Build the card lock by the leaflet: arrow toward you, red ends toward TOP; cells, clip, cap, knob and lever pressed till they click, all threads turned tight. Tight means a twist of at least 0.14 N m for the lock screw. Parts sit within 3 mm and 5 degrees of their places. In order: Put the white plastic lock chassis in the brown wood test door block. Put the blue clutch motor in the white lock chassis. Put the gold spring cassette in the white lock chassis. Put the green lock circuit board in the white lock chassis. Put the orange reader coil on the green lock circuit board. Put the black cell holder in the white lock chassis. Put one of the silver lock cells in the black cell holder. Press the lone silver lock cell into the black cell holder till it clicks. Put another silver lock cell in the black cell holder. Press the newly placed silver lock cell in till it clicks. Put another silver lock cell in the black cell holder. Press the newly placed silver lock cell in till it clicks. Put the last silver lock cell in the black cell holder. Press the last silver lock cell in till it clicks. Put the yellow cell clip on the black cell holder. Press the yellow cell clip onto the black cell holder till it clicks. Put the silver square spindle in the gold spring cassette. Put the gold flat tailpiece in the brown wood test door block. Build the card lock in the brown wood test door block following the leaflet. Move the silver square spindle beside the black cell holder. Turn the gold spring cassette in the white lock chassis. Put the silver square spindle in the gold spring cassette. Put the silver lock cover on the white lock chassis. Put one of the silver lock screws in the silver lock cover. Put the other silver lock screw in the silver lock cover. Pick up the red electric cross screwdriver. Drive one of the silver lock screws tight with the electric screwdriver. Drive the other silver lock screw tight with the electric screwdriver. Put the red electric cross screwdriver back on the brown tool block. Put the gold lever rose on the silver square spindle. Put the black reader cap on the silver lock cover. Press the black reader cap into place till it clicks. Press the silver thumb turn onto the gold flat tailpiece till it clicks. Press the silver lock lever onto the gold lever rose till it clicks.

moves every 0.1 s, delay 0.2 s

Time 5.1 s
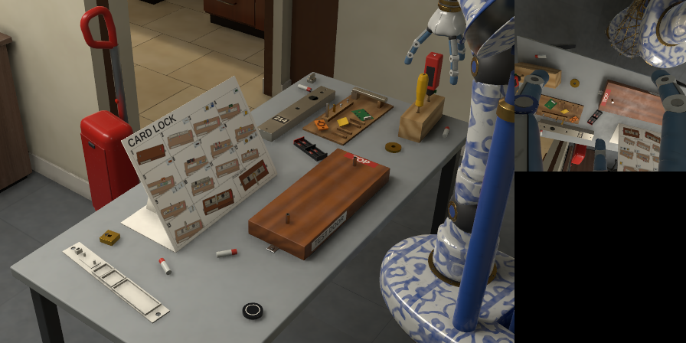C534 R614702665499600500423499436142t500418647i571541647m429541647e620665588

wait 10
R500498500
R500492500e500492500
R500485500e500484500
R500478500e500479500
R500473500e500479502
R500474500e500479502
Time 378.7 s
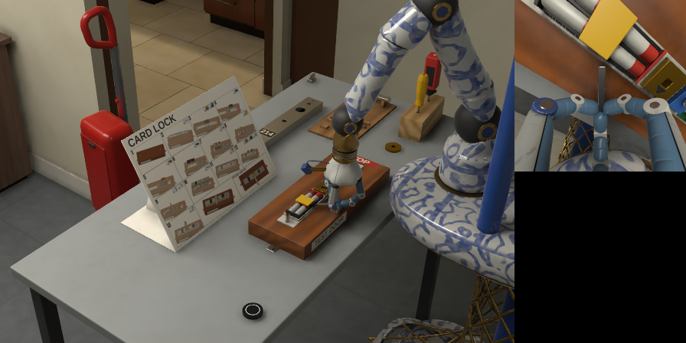C534 R551775616500600500552500585005t500488632i511507633m494504631e594643620

R500493500
R500497500
hold
Rm500500501
R501499500500501499500
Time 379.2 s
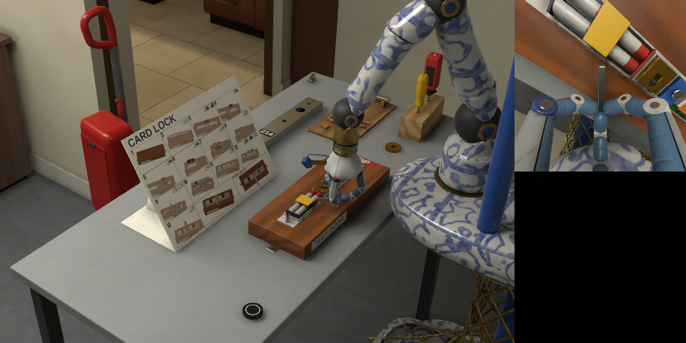C534 R551772616500600500552500585005t500488632i511507633m494504631e596642620

R503497498500504496500
R505494495499506494500
R506494494499508492500e497501503
R506494495499509491500
R506496496499509491500
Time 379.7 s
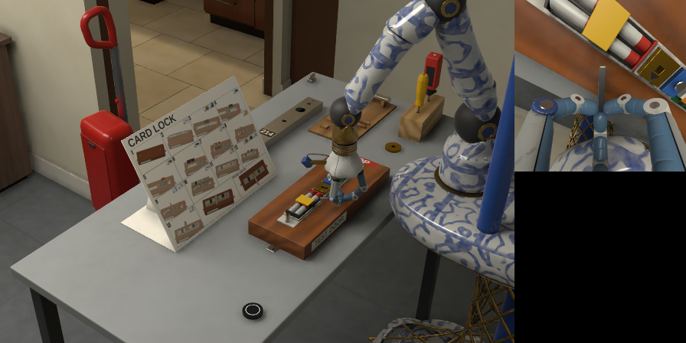C534 R553770615508600499558496581006t500488632i510507633m493504632e596642620

R505497496499508491500
R506498496498508491500
R505498497498509491500
R505498496498509491500
R505498496497509491500
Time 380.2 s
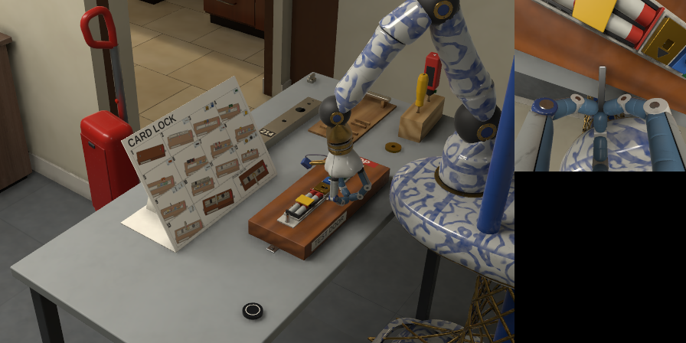C534 R556769612523597494569488571006t500488632i510507632m493504632e592644621

R505499496497509491500
R505499497497509492500
R506500496496509492500
R506499496496508492500
R506499496496508492500
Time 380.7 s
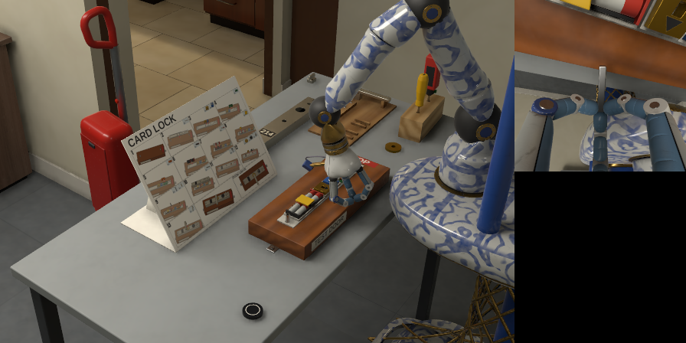C534 R559768610536592484577481560006t500488632i510507632m493504632e588646622

R506500496496509492500
R507501496495509493500
R507502496495509493500
R507506495495508494500
R506511496496506495500
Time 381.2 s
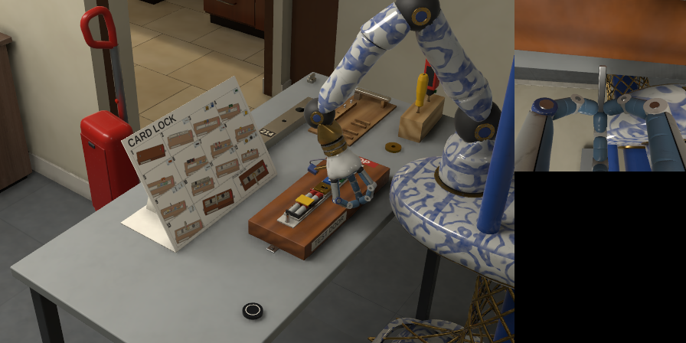C534 R563768607544585471583474550006t500488632i510507632m493504632e583649625

R503514498498503497500
R500514500499501499500
R499509501
hold
hold
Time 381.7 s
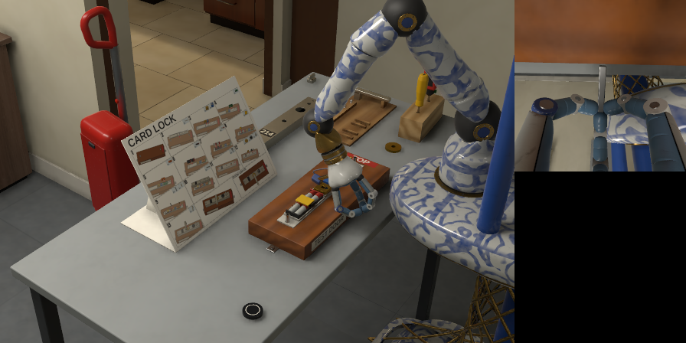C534 R564774606546581465584472546006t500488632i510507632m493504632e577653626

hold
R499500501
R498500502
R497500502500500501500
R497500502
R498499502
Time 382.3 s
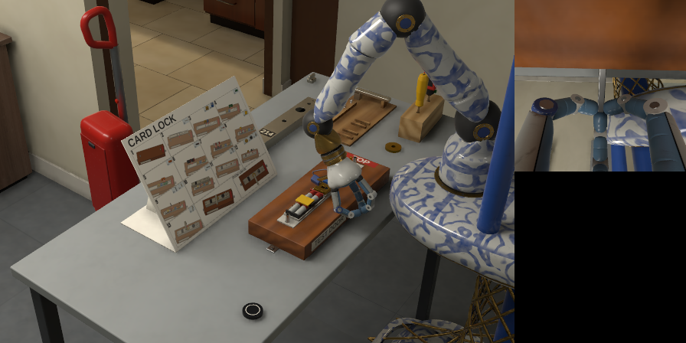C534 R563774607546582465584472546006t500488632i510507632m493504632e577653627

R498497502
R498496502
R498496502i496495496m501500499
R498497502501500501500
R498497502502500502500
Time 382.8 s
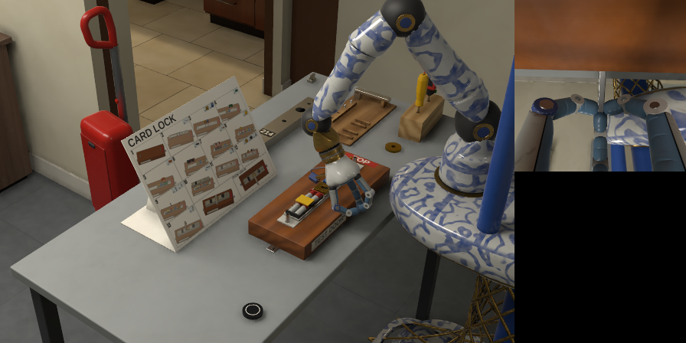C534 R562773608545582465585473546006t500488632i510507632m493504632e578653627

R498497501503500504500i498496498
R498497501504500506500m500499499
R498497502505500507500
R498498502505500507500
R497498501505500506500
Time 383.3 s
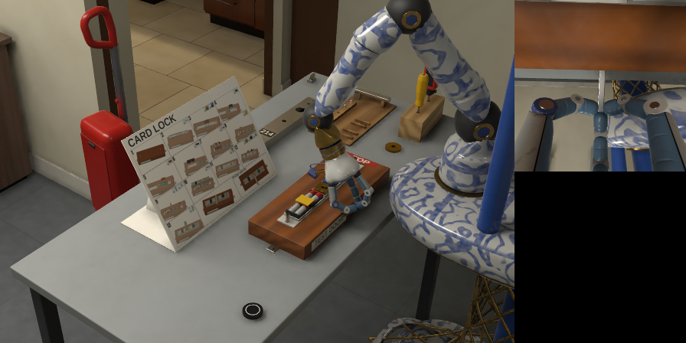C534 R561772609540586469586476545005t500488632i510507632m494504631e582649625

R498497501505500506500
R498497502505500507500
R498498502505500507500
R497499502505500507500
R497498502505500507500
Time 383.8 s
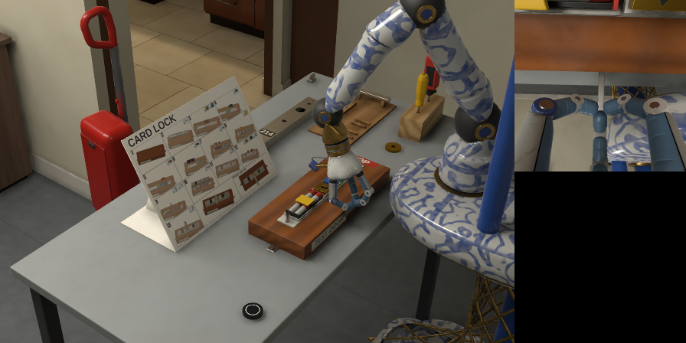C534 R559771610529593477589483543005t500488632i510507632m494503631e589646623

R498498502505500506500
R497499502505500506500
R497500503505500506500
R497499502505500507500
R497498502505500507500
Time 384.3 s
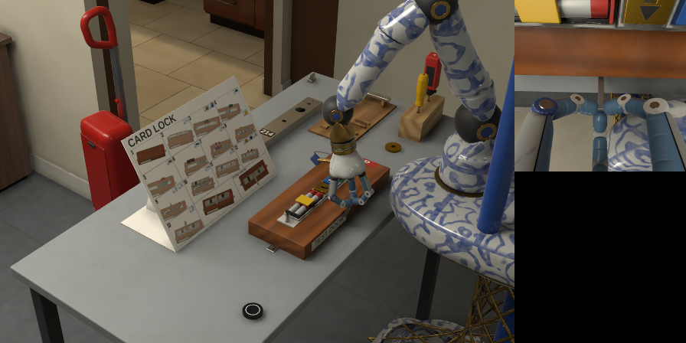C534 R557771611519597486590489541005t500488632i511507633m494503631e594643621

R497499502505500507500
R497500503505500507500
R498500502505500507500
R497499502505500507500
R497499502505500506500
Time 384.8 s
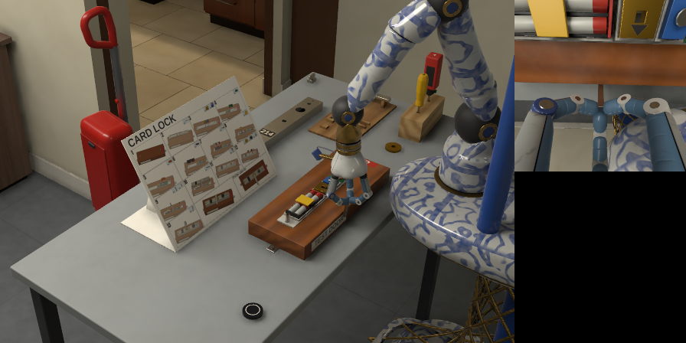C534 R556771613507600494591496541005t500488632i511507633m494503631e599641619

hold
hold
R502497498
R505493497
R504489498
